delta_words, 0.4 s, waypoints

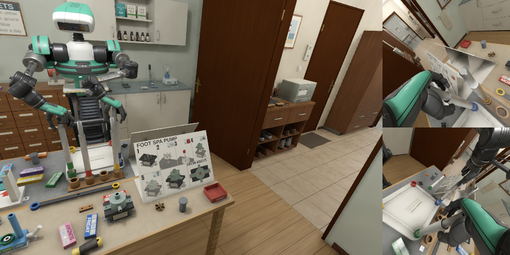R -581 454 826, -1 100 0, 84 1 54, 40, tips 15 19 125, 24 74 125, 6 74 126, -10 40 66, -22 39 59. L -367 453 940, 0 100 -1, -99 0 -17, 41, tips 15 -19 124, 24 -75 125, 6 -75 125, -10 -40 66, -22 -39 60. Base. Camera 772, 4 44 90, 100 -8 0

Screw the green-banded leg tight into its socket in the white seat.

R up 1 away 1 ccw 10 open 1t500499500m500501500r500500500l500500500 L left 1 down 1 away 2 tipaway 1 ccw 10t500501500i500499500m500499499r500500500l500500500 B500500500
